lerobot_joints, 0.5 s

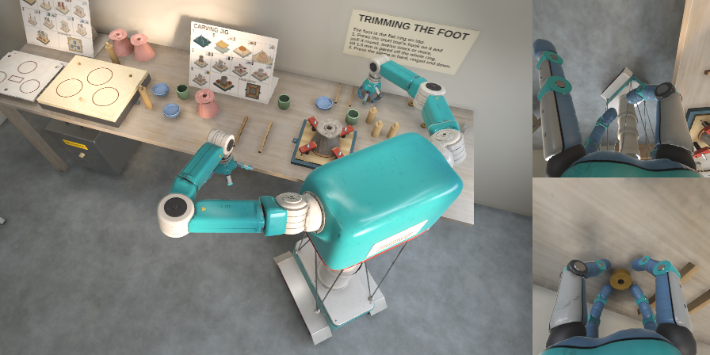R joints 62 48 -58 47 78 -80 -25, 585 -429 12, 1 0 -100, 83 56 0, 43, tips 0 -28 123, 28 0 123, 0 28 123, -28 0 123. L joints 65 94 -61 127 -83 83 46, 352 377 174, 0 1 -100, 100 -5 0, 22, tips 0 18 111, 94 0 110, 0 -17 111, -94 0 110. Torso joints 398. Base. Camera -308 513 1256, 47 -21 -86, -41 -91 0
{"right_j1.pos": 62.3, "right_j2.pos": 47.7, "right_j3.pos": -58.4, "right_j4.pos": 46.8, "right_j5.pos": 78.2, "right_j6.pos": -79.5, "right_j7.pos": -24.8, "right_grip.pos": 34, "right_thumb_x.pos": 0.0, "right_thumb_y.pos": -28.3, "right_thumb_z.pos": 123.0, "right_index_x.pos": 28.2, "right_index_y.pos": 0.0, "right_index_z.pos": 122.7, "right_middle_x.pos": 0.0, "right_middle_y.pos": 28.2, "right_middle_z.pos": 122.9, "right_ring_x.pos": -27.9, "right_ring_y.pos": 0.0, "right_ring_z.pos": 123.1, "left_j1.pos": 64.8, "left_j2.pos": 94.0, "left_j3.pos": -61.1, "left_j4.pos": 127.3, "left_j5.pos": -82.9, "left_j6.pos": 82.7, "left_j7.pos": 46.2, "left_grip.pos": 17, "left_thumb_x.pos": 0.0, "left_thumb_y.pos": 18.0, "left_thumb_z.pos": 111.4, "left_index_x.pos": 94.3, "left_index_y.pos": 0.0, "left_index_z.pos": 110.3, "left_middle_x.pos": 0.0, "left_middle_y.pos": -17.4, "left_middle_z.pos": 110.8, "left_ring_x.pos": -94.5, "left_ring_y.pos": 0.0, "left_ring_z.pos": 110.1, "t1.pos": 397.8, "forward.pos": 0.0, "left.pos": 0.0, "turn_left.pos": 0.0}

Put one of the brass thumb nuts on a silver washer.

{"right_j1.pos": 62.3, "right_j2.pos": 47.5, "right_j3.pos": -58.5, "right_j4.pos": 46.5, "right_j5.pos": 78.2, "right_j6.pos": -79.3, "right_j7.pos": -25.1, "right_grip.pos": 17, "right_thumb_x.pos": 0.0, "right_thumb_y.pos": -16.4, "right_thumb_z.pos": 123.0, "right_index_x.pos": 17.2, "right_index_y.pos": 0.0, "right_index_z.pos": 122.7, "right_middle_x.pos": 0.0, "right_middle_y.pos": 17.0, "right_middle_z.pos": 122.9, "right_ring_x.pos": -16.0, "right_ring_y.pos": 0.0, "right_ring_z.pos": 123.0, "left_j1.pos": 64.9, "left_j2.pos": 93.9, "left_j3.pos": -61.1, "left_j4.pos": 127.2, "left_j5.pos": -82.9, "left_j6.pos": 82.8, "left_j7.pos": 46.2, "left_grip.pos": 18, "left_thumb_x.pos": 0.0, "left_thumb_y.pos": 18.1, "left_thumb_z.pos": 111.4, "left_index_x.pos": 96.6, "left_index_y.pos": 0.0, "left_index_z.pos": 108.5, "left_middle_x.pos": 0.0, "left_middle_y.pos": -17.1, "left_middle_z.pos": 110.8, "left_ring_x.pos": -96.5, "left_ring_y.pos": 0.0, "left_ring_z.pos": 108.5, "t1.pos": 397.7, "forward.pos": 0.1, "left.pos": 0.0, "turn_left.pos": 0.0}
